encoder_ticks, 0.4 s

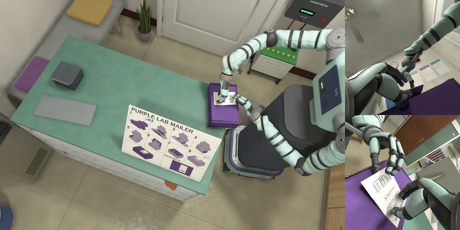R joints 58 29 -51 78 105 -75 -32, 502 -9 966, 14 5 -99, -11 99 4, 28, tips 12 19 104, 18 58 105, 4 60 105. L joints 3 12 -44 100 48 34 -47, 422 -15 981, 82 -51 -26, -34 -6 -94, 19, tips 12 -23 105, 18 -54 105, 4 -54 105. Torso joints 333. Base. Camera 751 610 2101, -1 -39 -92, -99 -15 8
2711,2379,1473,2941,3247,1199,1684,28,12,19,104,18,58,105,4,60,105,2087,2189,1543,3186,2596,2434,1510,19,12,-23,105,18,-54,105,4,-54,105,333,0,0,2048

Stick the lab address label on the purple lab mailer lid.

2711,2379,1473,2942,3247,1200,1684,26,13,22,104,18,60,105,4,60,105,2085,2189,1544,3189,2596,2431,1510,18,13,-23,105,18,-54,105,4,-54,105,333,0,0,2048
